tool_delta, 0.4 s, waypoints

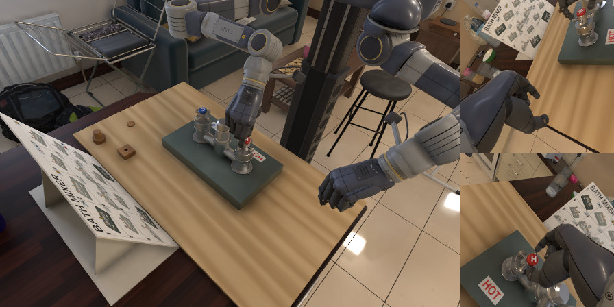R 81 542 566, 0 100 -2, -39 -2 -92, 22, tips 15 21 124, 15 72 126, 6 44 72, -10 41 63, -22 40 57. L 272 525 365, 0 100 0, 100 0 3, 21, tips 15 -22 125, 15 -72 126, 6 -43 74, -10 -40 66, -21 -39 60. Base. Camera 713, 5 73 68, 100 -7 0

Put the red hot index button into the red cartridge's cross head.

R500500481500500500501t500499500i500500500m500500502r500500502l501500502 L500500500500500500501t500500500i500500500m500500500r500500500l500500500 B500500500
